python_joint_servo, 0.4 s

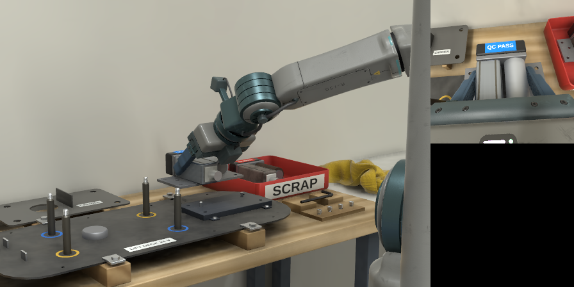R joints 62 60 83 119 64 -43 74, 657 -10 901, 76 10 -65, 13 -99 0, 78. Torso joints 410. Camera -496 608 1192, 85 -49 -19, -49 -87 0
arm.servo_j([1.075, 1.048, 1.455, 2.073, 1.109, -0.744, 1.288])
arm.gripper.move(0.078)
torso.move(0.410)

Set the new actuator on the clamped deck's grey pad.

arm.servo_j([1.246, 1.055, 1.526, 2.316, 0.997, -0.788, 1.414])
arm.gripper.move(0.068)
torso.move(0.411)
